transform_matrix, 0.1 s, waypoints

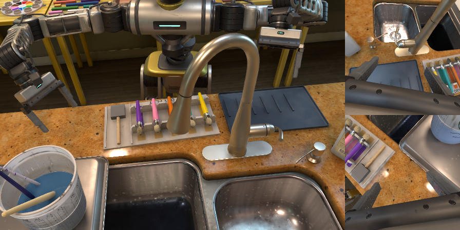R 467 -313 1028, 21 45 -87, 91 -42 0, 110. L 347 324 1116, 66 -12 -75, -17 -98 0, 110. Base. Camera 1045 102 1626, -70 -8 -71, -8 100 -4
right matrix: 0.368 0.906 0.211 0.467 0.784 -0.424 0.453 -0.313 0.499 -0.001 -0.866 1.028; gripper: 0.110
left matrix: 0.734 -0.173 0.657 0.347 -0.128 -0.985 -0.116 0.324 0.667 0.001 -0.745 1.116; gripper: 0.110
base: 0.000 0.000 0.000

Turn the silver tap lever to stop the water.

done
